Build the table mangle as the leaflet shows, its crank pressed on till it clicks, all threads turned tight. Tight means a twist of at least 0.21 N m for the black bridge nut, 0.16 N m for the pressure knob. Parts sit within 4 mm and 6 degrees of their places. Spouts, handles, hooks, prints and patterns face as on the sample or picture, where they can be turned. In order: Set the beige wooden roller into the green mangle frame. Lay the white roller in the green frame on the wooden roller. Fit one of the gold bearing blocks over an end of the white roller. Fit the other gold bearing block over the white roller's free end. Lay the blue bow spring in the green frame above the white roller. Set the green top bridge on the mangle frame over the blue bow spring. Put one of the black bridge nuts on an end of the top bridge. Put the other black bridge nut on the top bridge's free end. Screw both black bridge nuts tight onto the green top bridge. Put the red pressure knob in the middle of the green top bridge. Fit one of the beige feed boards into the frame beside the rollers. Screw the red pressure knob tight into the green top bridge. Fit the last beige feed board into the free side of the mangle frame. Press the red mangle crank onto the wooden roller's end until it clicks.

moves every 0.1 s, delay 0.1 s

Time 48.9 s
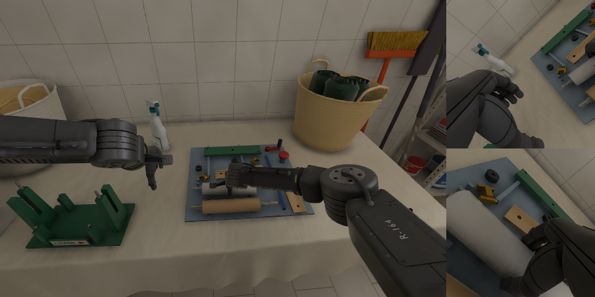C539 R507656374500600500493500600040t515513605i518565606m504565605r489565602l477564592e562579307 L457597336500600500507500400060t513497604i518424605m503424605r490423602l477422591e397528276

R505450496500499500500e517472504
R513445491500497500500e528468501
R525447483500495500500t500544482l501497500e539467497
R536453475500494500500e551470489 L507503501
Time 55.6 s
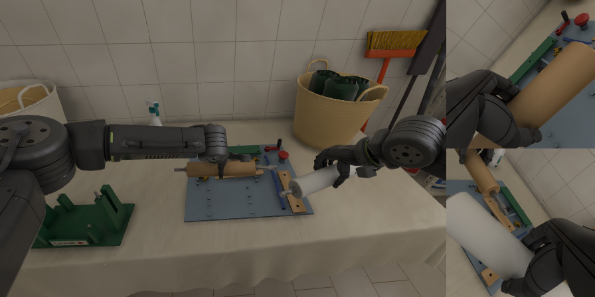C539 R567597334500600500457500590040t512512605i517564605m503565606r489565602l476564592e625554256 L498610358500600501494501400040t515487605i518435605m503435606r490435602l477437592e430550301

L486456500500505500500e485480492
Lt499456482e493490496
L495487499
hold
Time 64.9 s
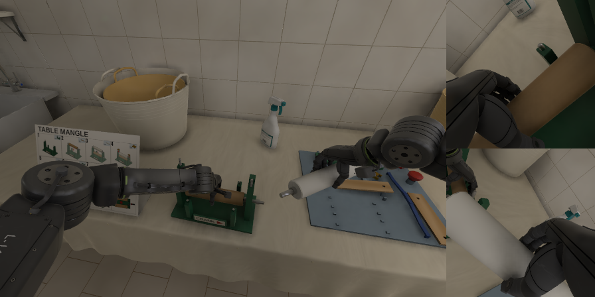C539 R566597335500600500457500590040t512512605i519564605m503565605r489566602l477564592e625554256 L493648361498600500476500403061t513498604i518424606m504424606r490423603l477422591e430571300

hold
L499493499
L499481499
R491498501500502500500 L496467496
R476500506500506500500 L490455491e481471498
R459502512500510499500 L480452481500501500500e470467494
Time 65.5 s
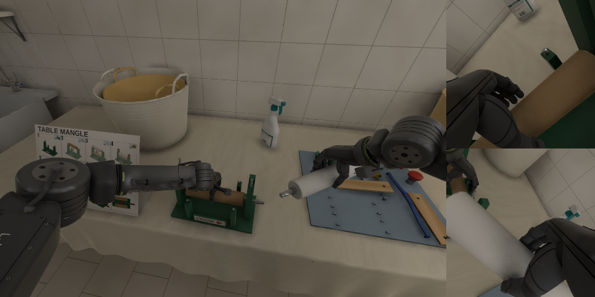C539 R566597335500600500458500591040t512512605i519564605m503565605r489566602l477564592e625554256 L493643360498600500476500403061t513498604i518424606m504424606r490423603l477422591e428568300

R444504518501514499500 L468454472500502500500e457466487
R436506521501516499500 L459458465499503500500
R432506522501517500500 L455460461499503499500
R431506522501517500500 L454461459499503499500
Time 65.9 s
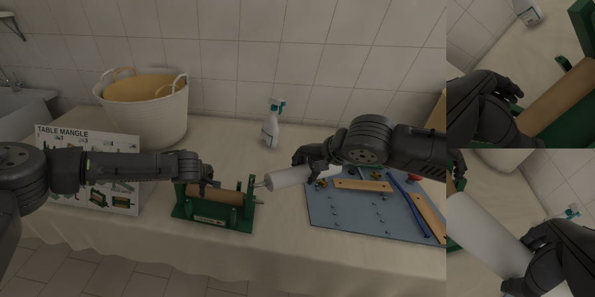C539 R551599340501600500471501596040t512512605i519564605m503565605r489566602l477564592e618549272 L484628353499600501474500403061t513498604i518424606m504424606r490423603l477422591e415558297

R431506521501518500500e438491563 L454461458499503500500
R432506521501518500500e431491558 L454461458499503500500
R431506521501518499500e424484551 L454461458499503500500
R431506521501517499500e416477543 L454462459499503500500
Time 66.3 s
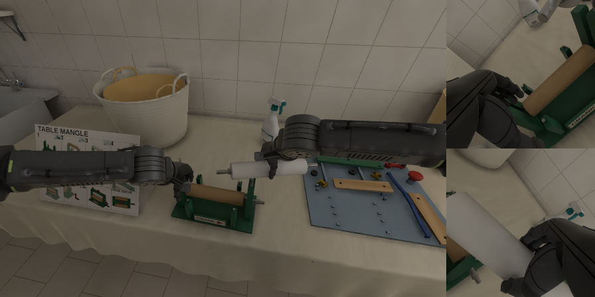C539 R529602348501600499490501600040t512512605i519564605m503565605r489566602l477564592e600546293 L470615340499600501471500404061t513498604i518424606m504424606r490423603l477422591e398550285

R432506522501517499500e410474534 L455462459499503500500
R435506521502517499500e411477524 L458465461499503500500
R440507520502516500500e414488517 L464469465
R451512516502514500500e429501511 L474477474499502500500
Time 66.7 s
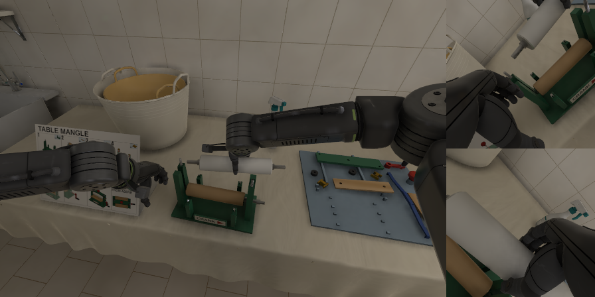C539 R507605356503600499510501600040t512512605i519564605m503565605r489566602l477564592e573539306 L455603328500600501468500405061t513498604i518424606m504424606r490423603l477422591e383545267

R467519512e451511507 L486486485
R482525507501505500500t504545482i498478494l501497500 L495493493500501500500
R494530503
R499525500
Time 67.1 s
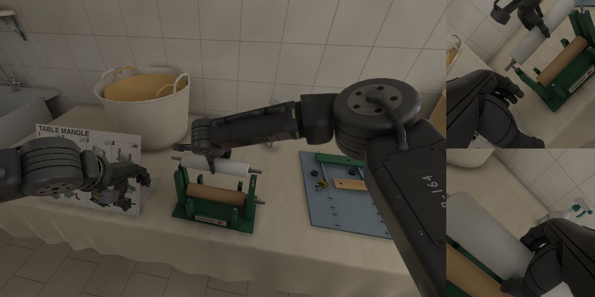C539 R494612361503600499522500598040t513512605i518564605m503565605r489565602l477564592e554541309 L449597322500600500466500406061t513498604i518424606m504424606r490423603l477422591e379545258

hold
R501505498
hold
Rt501545482i500477494m501486496r501494499
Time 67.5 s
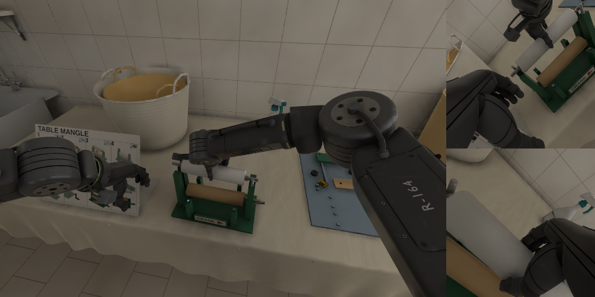C539 R493619361503600500523500597040t514512605i517565605m503564605r489565602l477563592e552545310 L448597321500600500466500406061t513498604i518424606m504424606r490423603l477422591e378545257

hold
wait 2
R502496499 L502499499
R503496499 L503499499
R504496499
